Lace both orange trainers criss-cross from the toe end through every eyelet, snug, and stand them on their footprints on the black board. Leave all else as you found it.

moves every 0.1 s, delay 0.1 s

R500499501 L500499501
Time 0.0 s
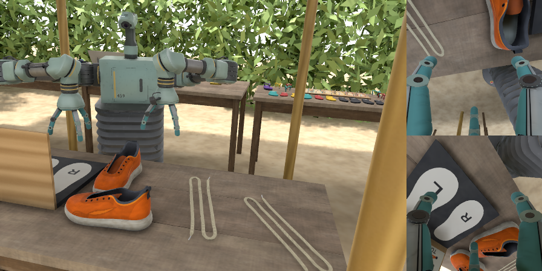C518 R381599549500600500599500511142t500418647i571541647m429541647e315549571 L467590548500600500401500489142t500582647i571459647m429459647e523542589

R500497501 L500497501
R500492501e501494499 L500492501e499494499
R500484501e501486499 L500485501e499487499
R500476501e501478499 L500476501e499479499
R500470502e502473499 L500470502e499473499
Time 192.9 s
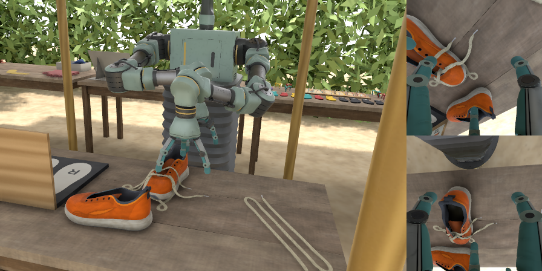C518 R492599535497600499568501426142t500418646i571541647m429541646e427545546 L484599485498600502589503454142t500581647i571459646m429459646e546555522

R460499497500505501500e465500512 L451498506
R479498499 L475499504499502501500
hold
hold
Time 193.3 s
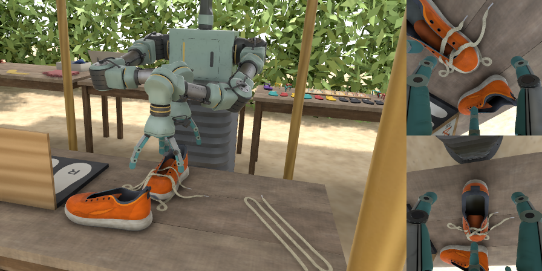C518 R478599534497600499564502423142t500418646i571541647m429541646e414545551 L468599487497600502586503449142t500581647i571459646m429459646e528553525

R503499501
L502498501
hold
hold
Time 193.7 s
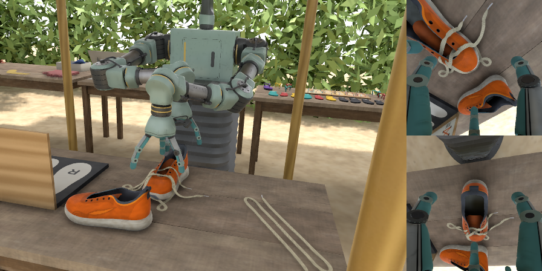C518 R479599534496600500564502423142t500418646i571541647m429541646e414545551 L469599487497600501586504449142t500581647i571459646m429459646e528553525

L502497501
hold
hold
hold
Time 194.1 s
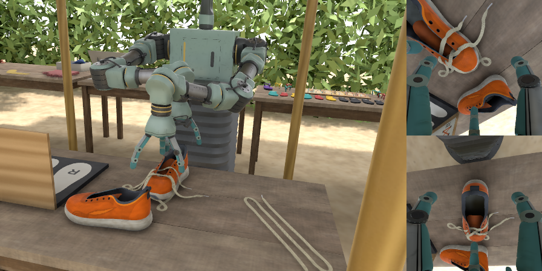C518 R479599534496600500564502423142t500418646i571541647m429541646e414545551 L469599487497600501586504449142t500581647i571459646m429459646e529553525

hold
R500512501 L500512502
R500525501 L500525503
R499537501 L501536504
R499537500e502536512 L501536503
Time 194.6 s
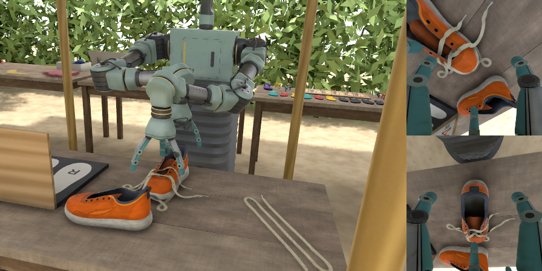C518 R479602534496600500564502423142t500418646i571541647m429541646e414547552 L469603487497600501586504449142t500581647i571459646m429459646e528555526

R499528500e502530510 L501528503
R500518501 L501518502
R501510501 L501510502
R501508501 L501507501
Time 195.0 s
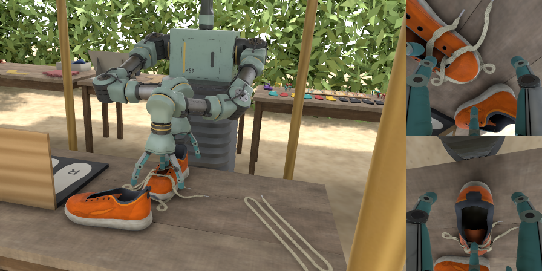C518 R479613534496600500564502423142t500418646i571541647m429541646e415557555 L469613487497600502586504449142t500581647i571459646m429459646e528560528

R501507501 L501507502
R500507501 L501507502
R500505500 L502505503
R499502498 L502501504
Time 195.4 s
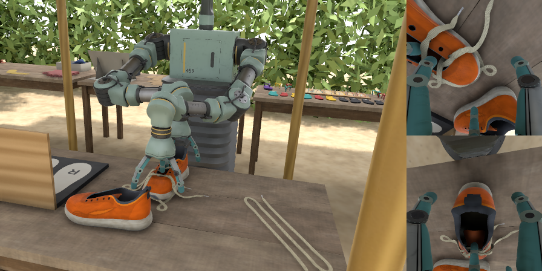C518 R479616534496600500564502423142t500418646i571541647m429541646e415560556 L469616487497600501586504449142t500581647i571459646m429459646e527562529

R499500497 L502499505
R499499496 L502498506
R499499496 L503498506
R499499496 L503498506
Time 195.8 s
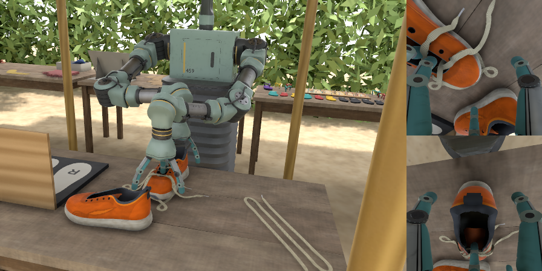C518 R478617533496600499564502423142t500418646i571541647m429541647e415560556 L469617488497600501586504449142t500581647i571459646m429459646e528563529

R499499497
L501498504
R500496500m497501499 L501496503i503500499
R500494500m496502499 L501494503i505500498
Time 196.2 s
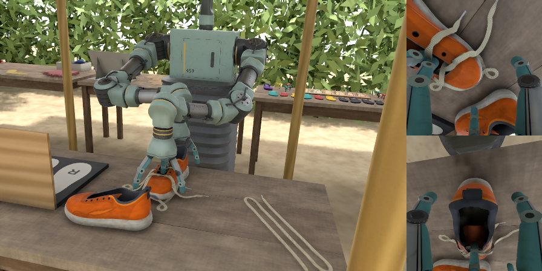C518 R478617531496600499564502423142t500418646i571541647m432540648e415560556 L470617489497600501586504450142t500581647i568459648m429459646e530564529

R500492500m495503498 L501492502
R500491500m494503498 L501491502i506499498
R500491501 L501491502i507499497
R500490501m493503497 L501490502i508498497
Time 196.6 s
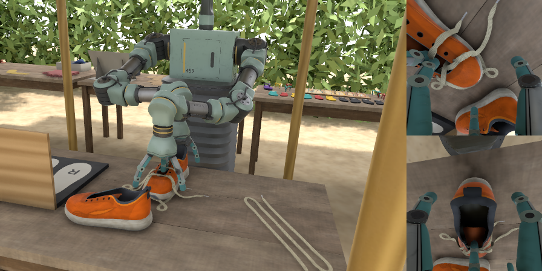C518 R478615531496600500564502423142t500418646i571541647m432539648e415559555 L470615490497600501586504450142t500581647i567460648m429459646e530563529

R500486501m493504496 L501486502i509498497
R499481500 L501481502i509498497
R499478500m492504496 L501477502i509498496
R499478500e499487496 L501477502i509498496
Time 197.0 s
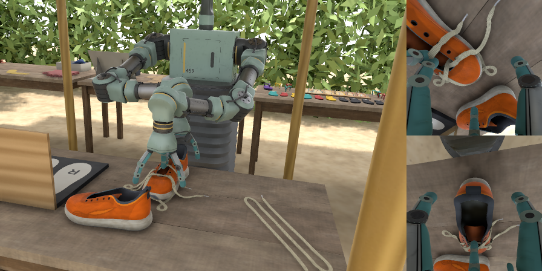C518 R478612532496600500564502423142t500418646i571541647m432539648e414555554 L470612490497600501586503450142t500581647i568459648m429459646e530561528

R500483500m491505496e500491497 L501483502i510498496
Rm491505495 Li511498496
hold
Rm491505495 Li511498495
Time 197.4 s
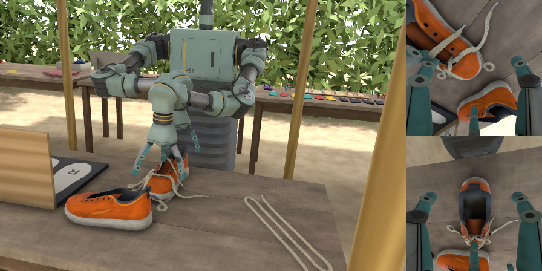C518 R478606532496600500564502423142t500418646i571541647m431540648e414551553 L470606489497600501586503450142t500581647i569459648m429459646e531558527

Rm490505495
R501497499m489505495 L503497503i511498495
R507491500499498499500 L511490504500499499500i512497495
R514483502499496498500 L522482505500497498500
R520477503499495498500m488506494 L530476505499495497500i513497494
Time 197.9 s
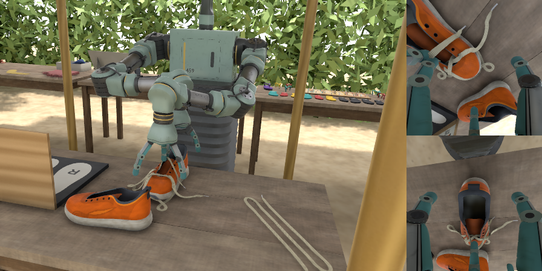C518 R479605532496600500564502423142t500418646i571541647m431540647e414551552 L471605490497600501587503450142t500581647i569460648m429459646e532558526

R524476504499494498500 L535475506500495498500
R530482503499494499500 L541481506500495498500i513497493
R536490504499494499500e531498490 L546490507501495499500
R540496503499495500500m487506493e537503491 L550496507501495499500i514496493
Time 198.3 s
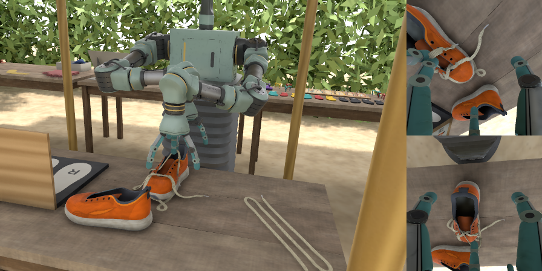C518 R486599533499600499569500428142t500418646i571541647m431540647e419546549 L481598490499600500590500456142t500581647i569460648m429459646e543554523

R542498504499495500500 L552498507501495500500
R542498504499495500500 L552498508501495500500i515496493
R542499504499494500500m487507493 L552499508501495500500e548504506
R541499504500494500500 L551499509501496500500i515496493e546504508
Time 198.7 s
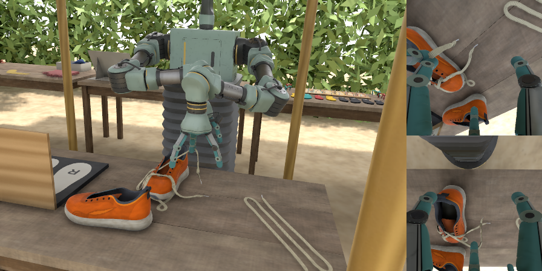C518 R500598534499600498574499433142t500418646i571541647m430540647e432546546 L498597491500600499593500463142t500581647i569459647m429459646e560554522

R539502503500495500500m487507493 L548502508501496500500e541506510
R527517502 L534518507i516496492
R513535500499498500500e514536511 L517535505
R498542499m487507493 L500542504
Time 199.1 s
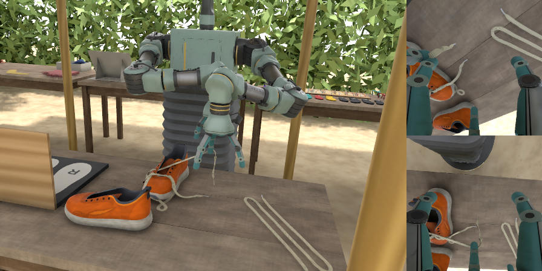C518 R514599535499600499578500437142t500418646i571541647m429541647e445547544 L514599492500600499595500469142t500581647i569459647m429459646e575556525

R490538498 L491537503i516496492
R486531497 L487530503i517496492
R486528497m487507492 L487528503
R487525497 L488525504
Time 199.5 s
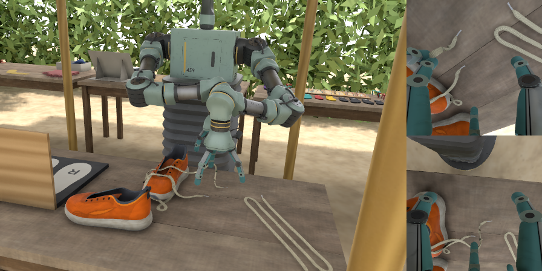C518 R513612536499600499579500438142t500418646i571541647m429541647e445559548 L514612492500600500595500469142t500581647i570460647m429459646e572565529

R488522497 L490522503i517495491
R489520498 L490520503e485517507
R490519497 L491519503i517495491
R489519498e493520511 L490519504
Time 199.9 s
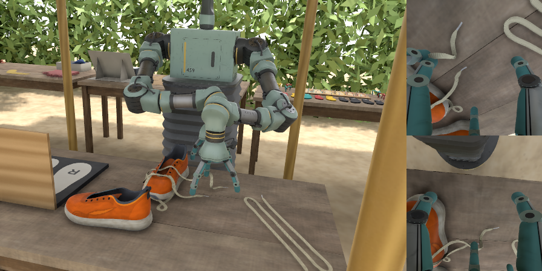C518 R510620535499600498579499438142t500418646i571541647m430541647e442565551 L510620492500600500595500469142t500581647i570459647m429459646e568571531

R490518498 L491518502
R493513504m486508492 L492513497i517495491
R497506511 L494506490500501500500
R499500516 L496499486
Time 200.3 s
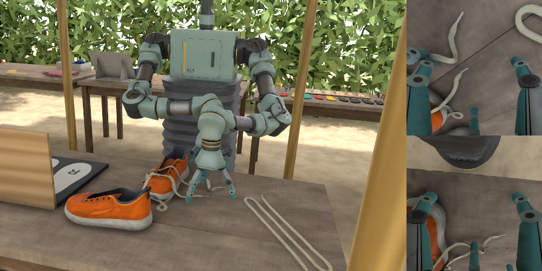C518 R507627536499600498579499438142t500418646i571541647m428541646e440571555 L508627491500600500595500469142t500581647i572459646m429459646e564575533

R500495517 L497494485i511496494
R500485513m496502498 L498484489i504498498
R500476509m506497504 L499475493i492502504
R500468505m511494506 L499468497i486504507
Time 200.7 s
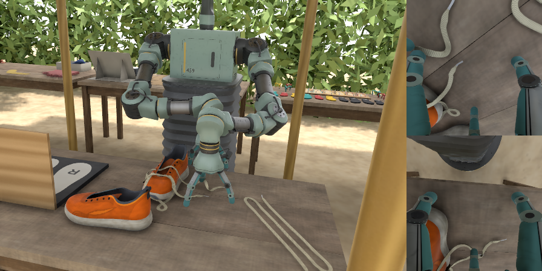C518 R507626540499600498578499438142t500418646i571541647m417548639e439570554 L507626486500600500595500468142t500582647i587454639m429459646e561573531

R501468504m511494506 L499467499i487504506
R500476503e499485493 L500476500
Re499494497 L500486501
hold
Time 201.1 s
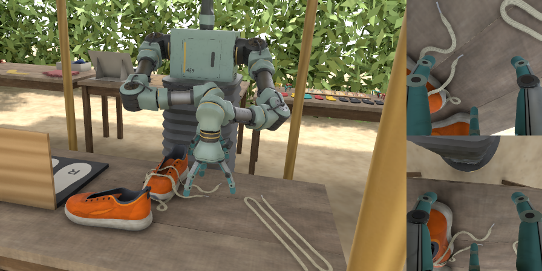C518 R508616541499600498578499438142t500418646i571541647m427542646e439562550 L506616485500600500595500468142t500581647i573459646m429459646e562567528

L499498502i499500501
hold
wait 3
L498499502
hold
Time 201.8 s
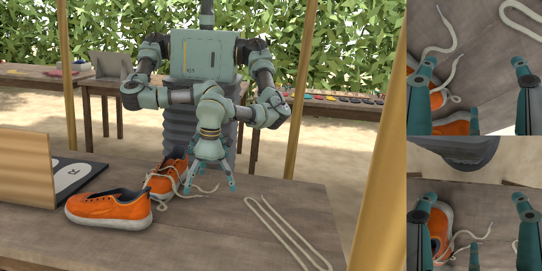C518 R507615542499600498578499438142t500418646i571541647m429541647e439562550 L506615485500600500595500468142t500581647i571459647m429459646e562567528

hold
hold
R494481497 L494481506t500496500i496502500m504503501
R486465492500499499500 L489467510t500489500i490506500m511506501
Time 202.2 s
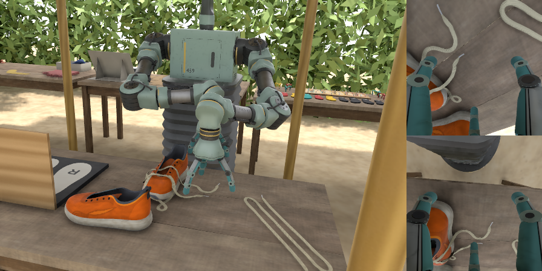C518 R507615542499600498578499438142t500418646i571541647m429541647e439562550 L506615485500600500595500468142t500581647i571459647m429459646e562567528

R472456486499491498500e470471493 L489468510500503500500t500489499i490506499m511506500
R459461485498482498500e458481501 L493483508500505500500t500491499i491505499m509505499
R448469483496475498500e449493509 L496497505500507500500t500494499i491505499m509505499
R444475482496472498500e446500515 L497502504500508500500t500495500i489506500m510506500
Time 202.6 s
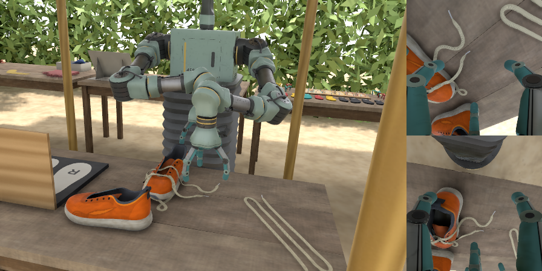C518 R498603537501600497585497448142t500418646i571541647m429541647e431553548 L503607488500600500594500465119t500568647i558466646m442467647e562562525

R442482481495471498500 L498503503500508500500t500495500i489506500m511506500
R441488480495471498500 L498503503500508500500t500493500i489507500m511506500
R440496480495472499500 L498503503500508500500t500492500i489506500m510506500e493508503
R440503480495472500500 L498503504500508500500t500491500i489506498m510506498
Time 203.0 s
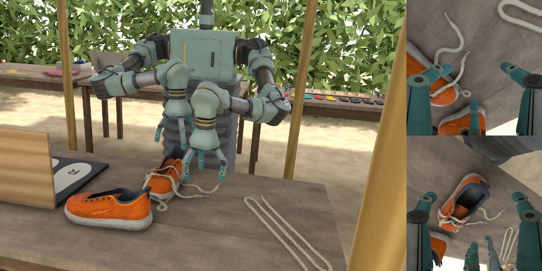C518 R478597531506600492598492479142t500418646i571541647m429541647e412554555 L502609489500600500590500457094t500560647i545474646m455474647e561563526

R441511481494472500500e465532537 L498503504500508500500t500491500i489506493m510506493
R445518482494473500500e473537539 L499503503500508500500t500491500i489506489m510506490
R463525488495481500500e487538532 L499503503500508500500t500491500i490506489m511506489
R482530494e501534523 L499503503500508500500t500488494i491506493m510506492
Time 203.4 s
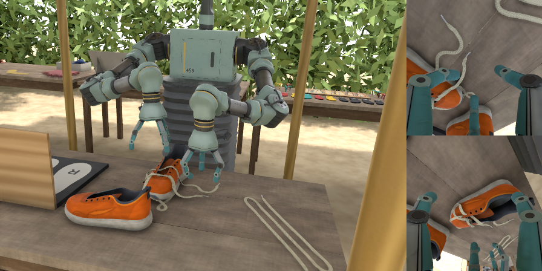C518 R459601524510599489599491511142t500418646i571541647m429541647e399563567 L502610489500600500585500448064t500549647i530482638m468482638e560565527

R498533498e510531515 L499503503500508500500t500488490i491506497m510506496
R504533499e514529513 L500503503500508500500t500488488i491505499m508505499
R504527500e512524510 L500503503500507500500t500489492i489506500m511506500
R502521501e510519509 L499503503500507500500t500491496i495503500m505503500
